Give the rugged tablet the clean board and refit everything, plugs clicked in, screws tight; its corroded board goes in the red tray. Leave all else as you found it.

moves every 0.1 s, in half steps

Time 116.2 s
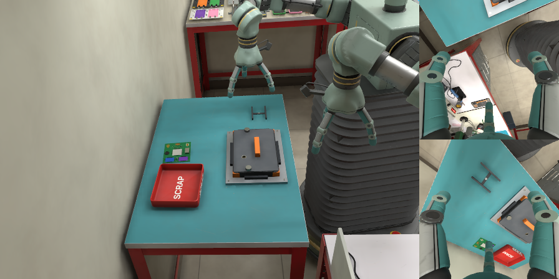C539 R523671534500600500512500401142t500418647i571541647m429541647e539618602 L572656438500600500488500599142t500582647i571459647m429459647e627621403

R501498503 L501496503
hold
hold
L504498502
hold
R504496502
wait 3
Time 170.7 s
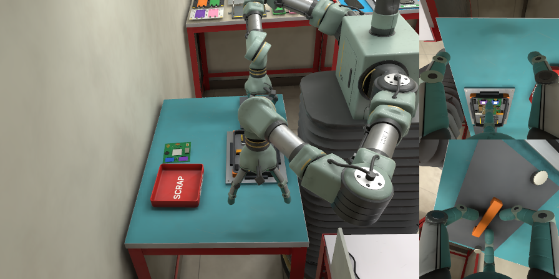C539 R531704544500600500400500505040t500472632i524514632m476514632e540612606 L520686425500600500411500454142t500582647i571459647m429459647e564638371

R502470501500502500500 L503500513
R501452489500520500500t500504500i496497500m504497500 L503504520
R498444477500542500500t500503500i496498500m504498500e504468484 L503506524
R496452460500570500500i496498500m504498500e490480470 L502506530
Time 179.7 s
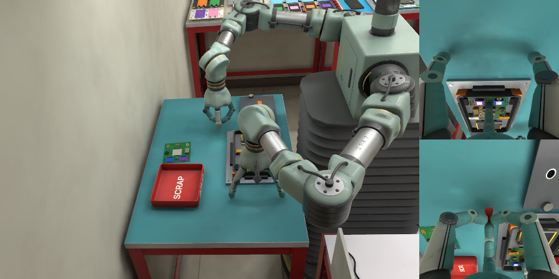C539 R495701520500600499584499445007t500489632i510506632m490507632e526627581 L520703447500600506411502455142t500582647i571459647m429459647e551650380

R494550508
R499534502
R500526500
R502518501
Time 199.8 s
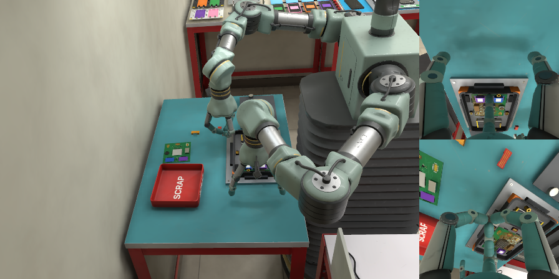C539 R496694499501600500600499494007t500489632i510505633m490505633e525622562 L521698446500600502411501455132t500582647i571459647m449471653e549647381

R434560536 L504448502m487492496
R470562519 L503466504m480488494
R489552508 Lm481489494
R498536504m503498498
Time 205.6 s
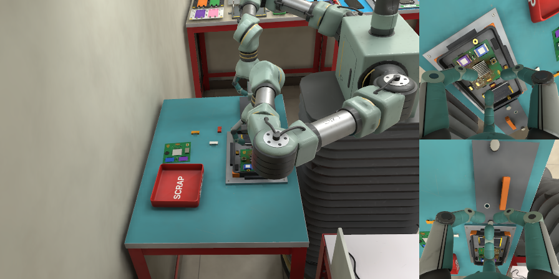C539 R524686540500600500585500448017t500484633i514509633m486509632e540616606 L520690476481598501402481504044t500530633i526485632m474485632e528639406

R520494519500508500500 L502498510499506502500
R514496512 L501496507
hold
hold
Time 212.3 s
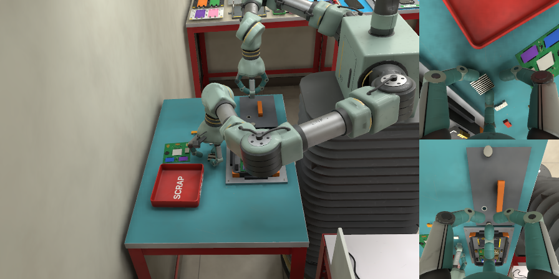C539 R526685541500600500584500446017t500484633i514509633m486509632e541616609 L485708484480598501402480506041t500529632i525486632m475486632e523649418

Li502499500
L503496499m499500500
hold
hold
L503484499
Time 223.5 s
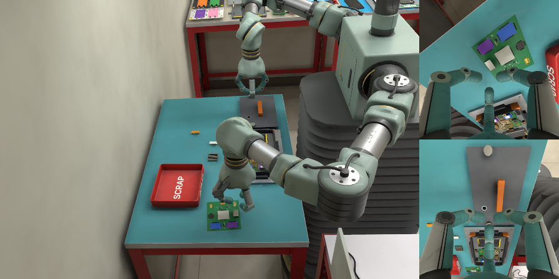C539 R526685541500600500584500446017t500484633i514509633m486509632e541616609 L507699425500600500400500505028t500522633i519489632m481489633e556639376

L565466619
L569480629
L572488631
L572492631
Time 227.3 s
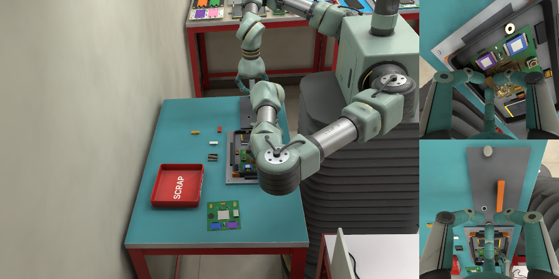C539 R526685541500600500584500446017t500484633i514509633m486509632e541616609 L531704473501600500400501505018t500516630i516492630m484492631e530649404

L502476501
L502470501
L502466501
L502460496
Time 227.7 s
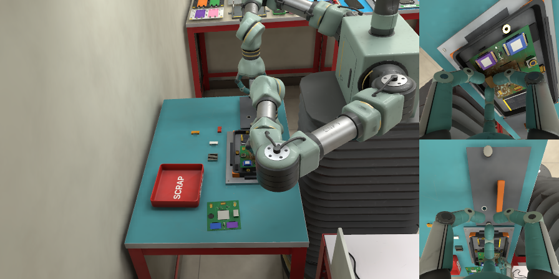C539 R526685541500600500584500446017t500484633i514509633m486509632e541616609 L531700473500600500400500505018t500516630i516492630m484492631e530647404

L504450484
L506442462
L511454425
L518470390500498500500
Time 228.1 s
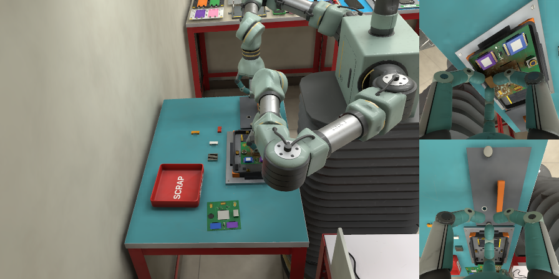C539 R526685541500600500584500446017t500484633i514509633m486509632e541616609 L532692468500600500400500505018t500516630i516492630m484492631e533641398

L522488365
L524494357500496500500
L522498356
L523500359
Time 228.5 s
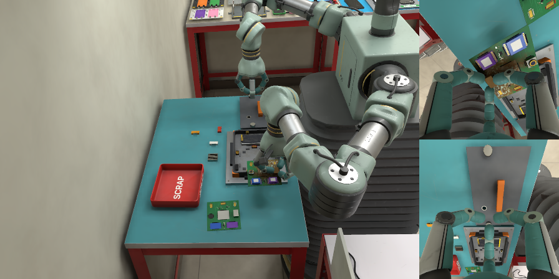C539 R526685541500600500584500446017t500484633i514509633m486509632e541616609 L536691441500600501400500503018t500516630i516492630m484492631e554639377

L519516366499498502500
L519534379
L513554412
L511564447498498499500
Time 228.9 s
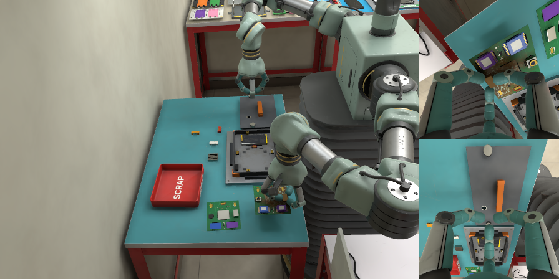C539 R526685541500600500584500446017t500484633i514509633m486509632e541616609 L538698422500600501400500503018t500516630i516492630m484492631e578640365

L505560478
L503548495
L502534501499500502500
L501524503
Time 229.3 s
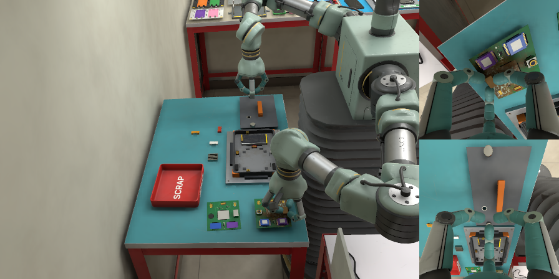C539 R526685541500600500584500446017t500484633i514509633m486509632e541616609 L539706420500600500400500502018t500516630i516492630m484492631e581642364

L502518501
L502512501
L504508502
L501504503
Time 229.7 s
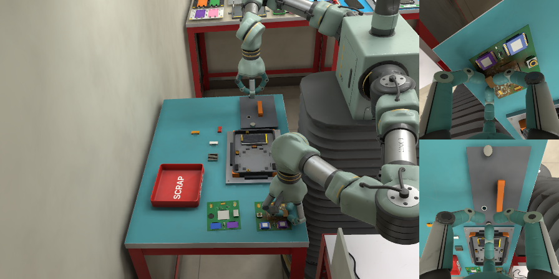C539 R526685541500600500584500446017t500484633i514509633m486509632e541616609 L539709420500600500400500502018t500516630i516492630m484492631e581643364

hold
hold
L502498501
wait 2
Lt500497498i493503496m507503496
L502496501t500499500i499500500m501500500
Lt500502500i501499500m499499500
L502494501t500503500i502499500m498499500
L502492501
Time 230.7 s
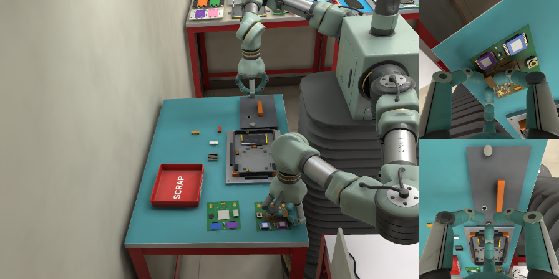C539 R526685541500600500584500446017t500484633i514509633m486509632e541616609 L538709420500600500400500502022t500518630i517491631m483491631e581643364

Lt500501500
L503492504t500501500
Lt500502502i501499501m499499501
Lm498499501
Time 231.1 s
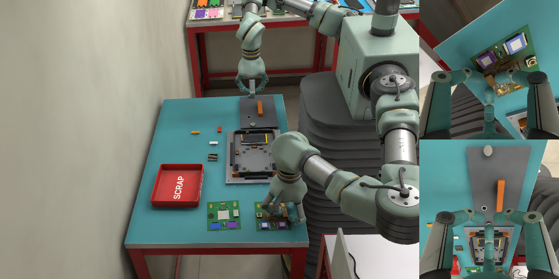C539 R526685541500600500584500446017t500484633i514509633m486509632e541616609 L539708420500600500400500502023t500519630i517491631m483491631e581643364

Lt500502502i502498501m498498501
L502498501i501499501m499499501
Lt500501501i501499501
L502490501t500503501i502498501m498499501
L502478501
L500464500500490500500
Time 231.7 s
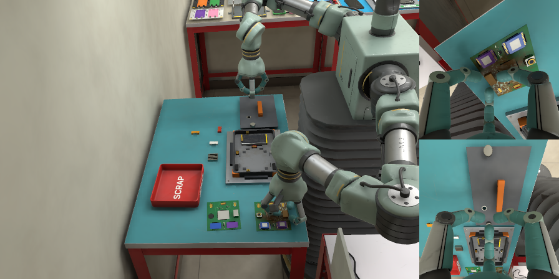C539 R526685541500600500584500446017t500484633i514509633m486509632e541616609 L538707420500600500400500502031t500524633i520488632m480489633e581643364

L498452495500470500500m499499500
L494452490500446500500
L490462484500422500500
L488476480500406500500
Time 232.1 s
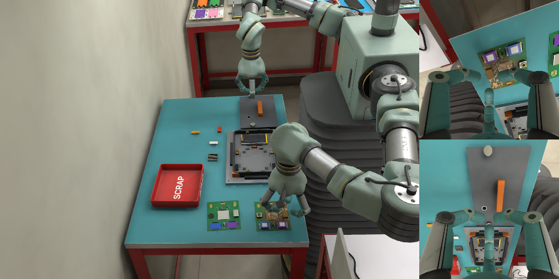C539 R526685541500600500584500446017t500484633i514509633m486509632e541616609 L537700418500600500403500476033t500525633i521488633m479488633e582641363

L487484478500396500500
L487486478500394500500e501494498
L487486478500394500500e503492499
L489484478500396500500
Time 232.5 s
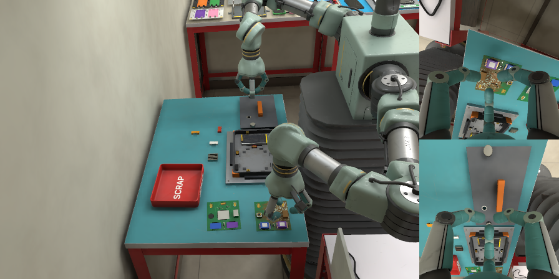C539 R526685541500600500584500446017t500484633i514509633m486509632e541616609 L535698414500600500435500424033t500525633i521488633m479488633e583640363

L489486478500398500500
L489488481500408500500
L491490487500422500500
L494492490500446500500
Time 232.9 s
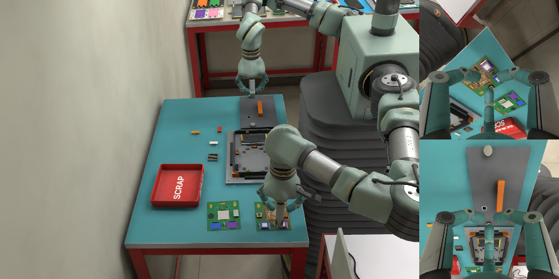C539 R526685541500600500584500446017t500484633i514509633m486509632e541616609 L533696411500600500485500401033t500525633i521488633m479488633e584640363

hold
hold
L502496501
hold
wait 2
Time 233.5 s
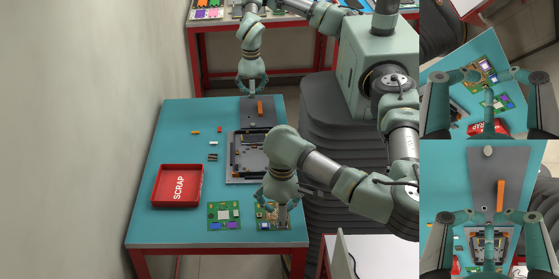C539 R526685541500600500584500446017t500484633i514509633m486509632e541616609 L532696410500600500497500400033t500525633i521488633m479488633e585640363

hold
L506514501
L510530498
L515544497
L516546495
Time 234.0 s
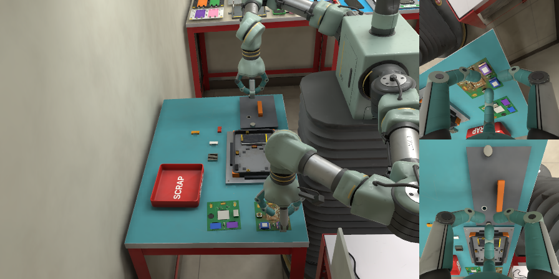C539 R526685541500600500584500446017t500484633i514509633m486509632e541616609 L533700409500600500497500400033t500525633i521488633m479488633e586641362

L511542497
L507534499
L504526502
L502516501
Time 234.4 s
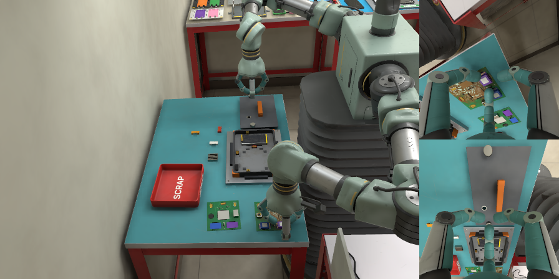C539 R526685541500600500584500446017t500484633i514509633m486509632e541616609 L534707409500600500497500400033t500525633i521488633m479488633e587642362

hold
L502500501
hold
hold
Lt500494500i496503500m504503500
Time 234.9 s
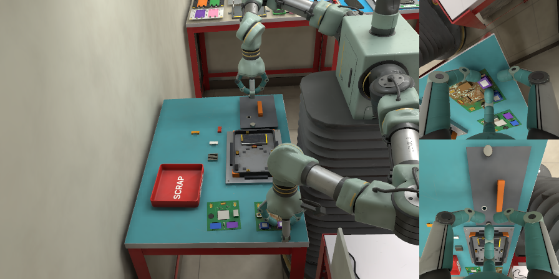C539 R526685541500600500584500446017t500484633i514509633m486509632e541616609 L534708409500600500497500400032t500524633i521488633m479488633e587642362

hold
Li496503500m504502500
Lt500500499i499501499m502501499
Lt500499498i496502497m504502497
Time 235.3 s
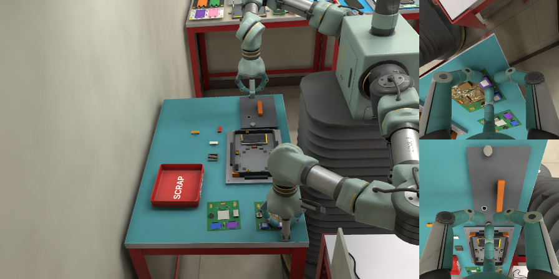C539 R526685541500600500584500446017t500484633i514509633m486509632e541616609 L534708409500600500497500400024t500519632i518491632m482490633e587642362

Lt500497497i493503496m507504496
Lt500496498i493503496
hold
Lt500499500
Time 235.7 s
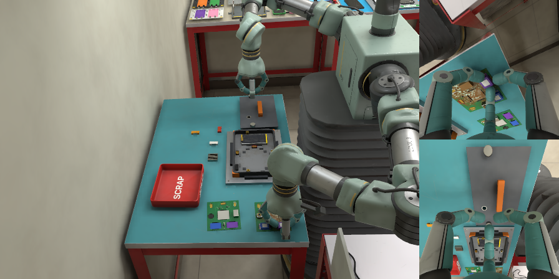C539 R526685541500600500584500446017t500484633i514509633m486509632e541616609 L534708409500600500497500400020t500515630i518492632m482493632e587642362

hold
hold
hold
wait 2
L501488503
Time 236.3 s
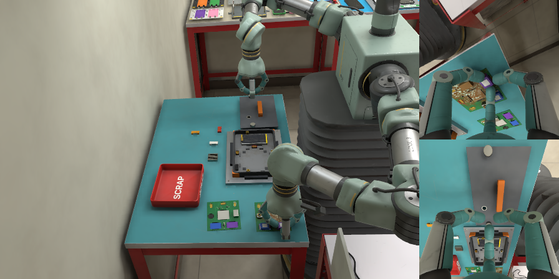C539 R526685541500600500584500446017t500484633i514509633m486509632e541616609 L534708409500600500497500400020t500515630i518492632m482493632e587642362

L499478502
L485458503
L463446506
L422452507
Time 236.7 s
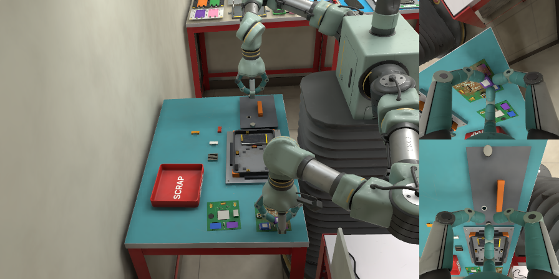C539 R526685541500600500584500446017t500484633i514509633m486509632e541616609 L530702409500600500497500400020t500515630i518492632m482493632e585642363

L385466511e400504532
L361484512e382506546
L361494512e383502553
L392510510
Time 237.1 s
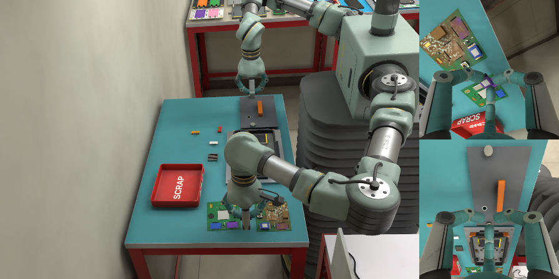C539 R525685541500600500584500445017t500484633i514509633m486509632e541616609 L508699411501600501497501400020t500515630i518492632m482493632e568642369

L428524508
L464524504
hold
hold
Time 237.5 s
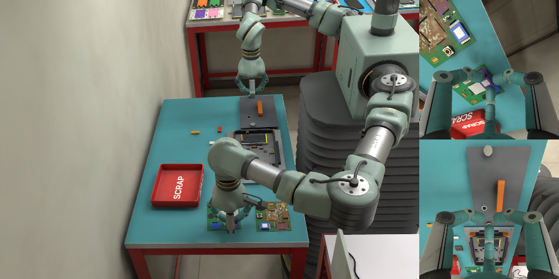C539 R526685541500600500584500446017t500484633i514509633m486509632e541615609 L501703411500600500497500400020t500515630i518492632m482493632e560644373

hold
hold
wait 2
L504508505
L507518508
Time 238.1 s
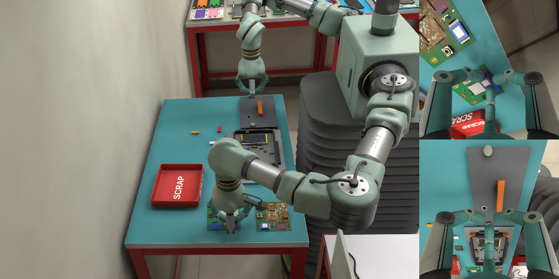C539 R526685541500600500584500446017t500484633i514509633m486509632e541615609 L501704411500600500497500400020t500515630i518492632m482493632e560644373

L506522510
L504520506
L503514504
L502510501
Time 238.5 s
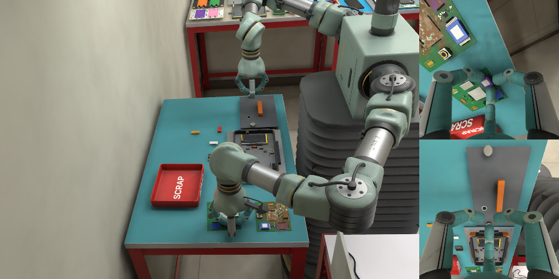C539 R526685541500600500584500446017t500484633i514509633m486509632e541616609 L501708412500600500497500400020t500515630i518492632m482493632e560646373

L502506501
L502504501
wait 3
L502500501
Lt500502501i496500498m504499498
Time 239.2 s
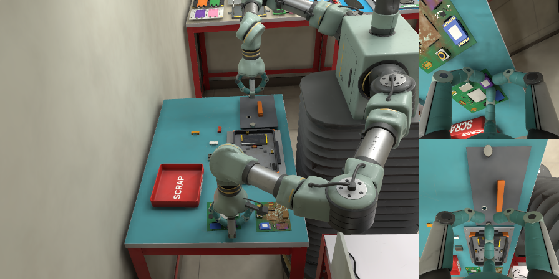C539 R526685541500600500584500446017t500484633i514509633m486509632e541615609 L501709412500600500497500400020t500516630i518493632m482493632e560646373

Lt500506502i500497500m500497500
L504498502t500508502i503495501m497495501
Li504495501m496494501
L503496504t500504501i504496502
